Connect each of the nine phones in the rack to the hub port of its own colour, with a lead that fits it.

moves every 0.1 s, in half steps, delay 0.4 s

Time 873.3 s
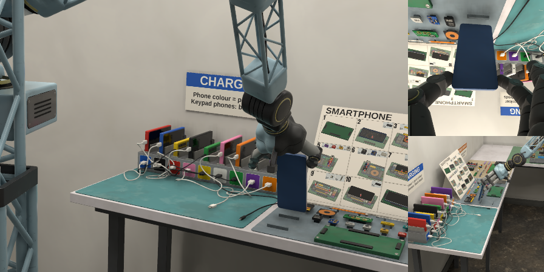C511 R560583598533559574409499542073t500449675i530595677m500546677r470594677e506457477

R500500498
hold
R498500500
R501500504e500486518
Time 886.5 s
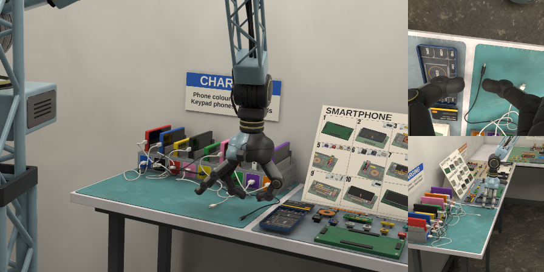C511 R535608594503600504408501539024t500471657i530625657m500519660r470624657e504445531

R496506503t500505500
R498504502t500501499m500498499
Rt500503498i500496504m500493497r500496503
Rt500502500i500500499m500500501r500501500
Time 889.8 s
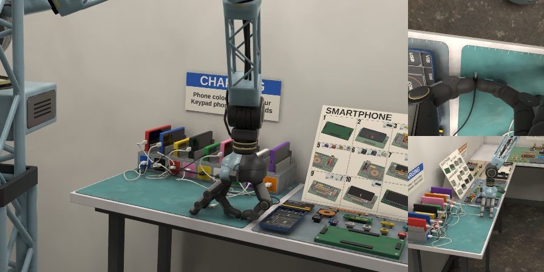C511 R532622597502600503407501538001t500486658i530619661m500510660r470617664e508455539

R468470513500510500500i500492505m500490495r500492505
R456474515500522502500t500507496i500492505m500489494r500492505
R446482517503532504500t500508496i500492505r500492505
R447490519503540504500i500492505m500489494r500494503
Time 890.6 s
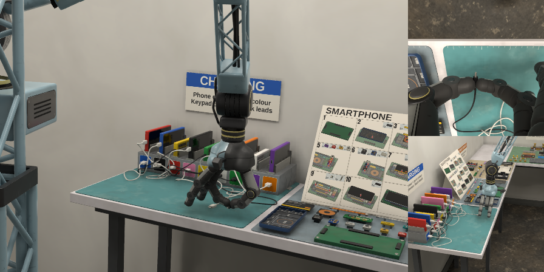C511 R522614601502600504417499555001t500486658i530603672m500510660r470600674e500444546

R460524515503522504500
R473526508500512502500
R486524503500504500500
R496514501
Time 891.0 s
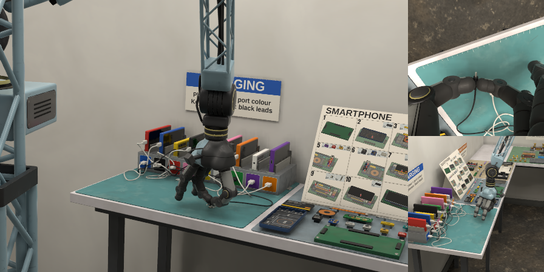C511 R510616605499600507438494578001t500487658i530596676m500511660r470596676e495443555

R498508498
R498508500
hold
Rt500506496m500491495
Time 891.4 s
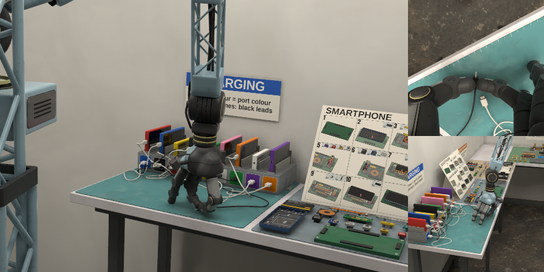C511 R506620607499600508444493583001t500487658i530595676m500511660r470595676e495445560

Rt500502499m500497499
Rt500499500i500501500m500501500
hold
Rt500498500
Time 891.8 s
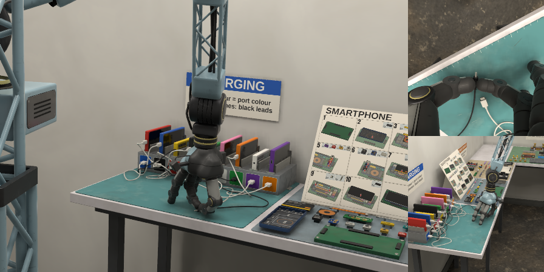C511 R506621606498600509444491583001t500487658i530596676m500511660r470595676e495445558

Rt500498500m500502500
Rt500496500m500504500
Rt500496500m500505500
Ri500500499
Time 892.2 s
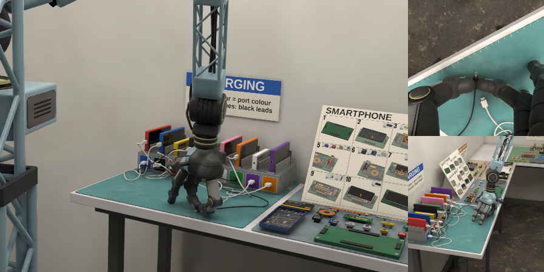C511 R506621606498600509444491583002t500486658i530596676m500511660r470595676e496445558

Rm500502500
hold
hold
Ri500499501
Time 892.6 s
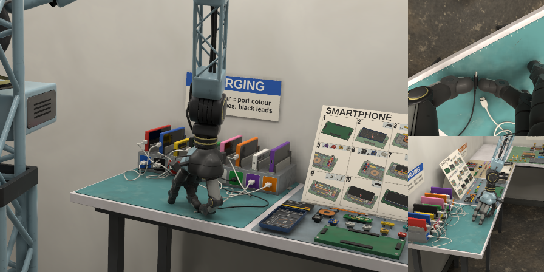C511 R506621606498600509444491583010t500482658i530596676m500515660r470595676e496445558

R498498500i500498501
R498488500
R498476500i500499501
R500466500i500506498r500505497
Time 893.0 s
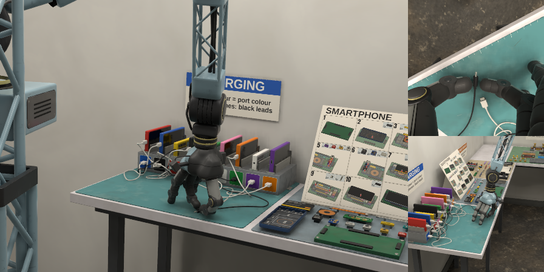C511 R506621606498600509444491583012t500481658i530596675m500516660r470595676e495445559

R500460500i500515492r500516491
R500460500i500517490r500517491
R502474500i500519487r500521487
Ri500515490r500515489
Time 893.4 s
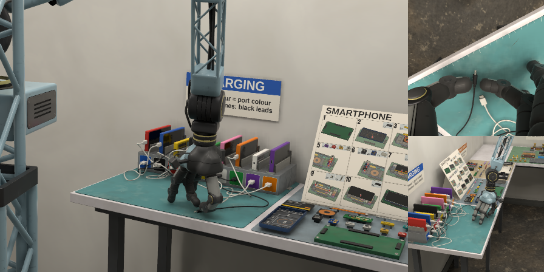C511 R505617607499600508444493583012t500481658i530595676m500516660r470595676e493441558

Ri500511492r500510492
Ri500506495r500504496
Rt500501499i500503497m500499499r500504496
R498496500500492500500t500501500m500499500r500505496
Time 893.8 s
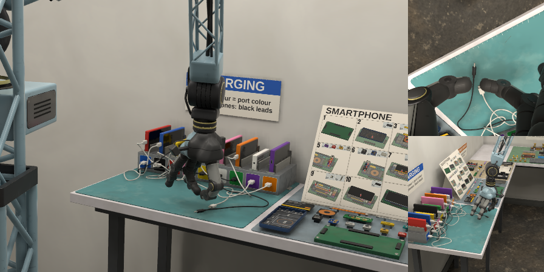C511 R506610606499600507444493583012t500481658i530615664m500516660r470617664e491437555

R500492500500480498500i500504496m500499500r500503497
R500490500499466496500t500501500i500503497r500504496
R500488500497452496500
R502490502497440496500
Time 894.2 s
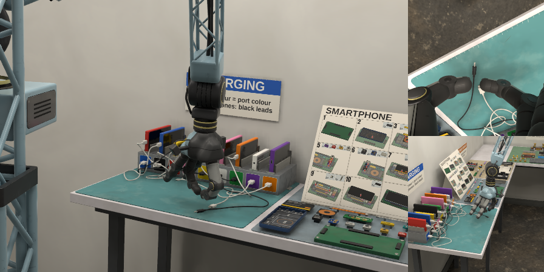C511 R506611606499600507444493582012t500481658i530622660m500516660r470620661e491437555

R502492500497432496500i500503497
R502496500497426496500
R502496502497424495500i500503497
R502498502497424496500i500503497
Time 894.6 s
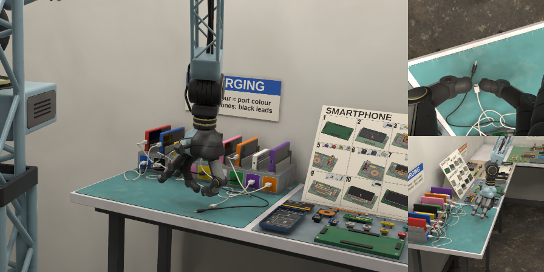C511 R506608607499600506421496562010t500482658i530620661m500515660r470624657e494438550

R500500502495426497500i500506495
R502502500496426499500i500507494
R502502502496424499500i500508493
R502502500498424498500i500503497
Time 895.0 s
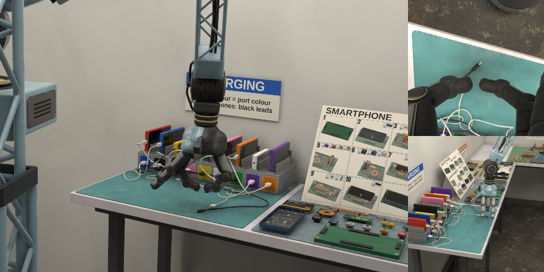C511 R506607607500600503401499510010t500482658i530618663m500515660r470625657e499441543

R502502502498424498500
R500504502496426501500
R502504502496426501500
R502504500496424501500
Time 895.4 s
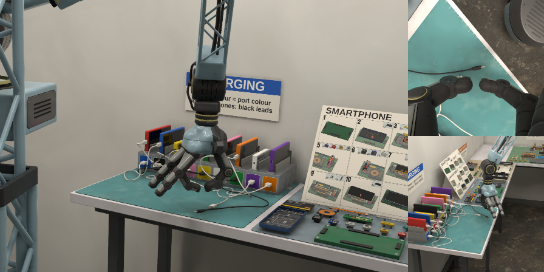C511 R507608607499600499411499454010t500482658i530625657m500515660r470625657e503446538

R502504500496424503500
R500504502496424503500
R502504502496426503500
R502504502496426503500
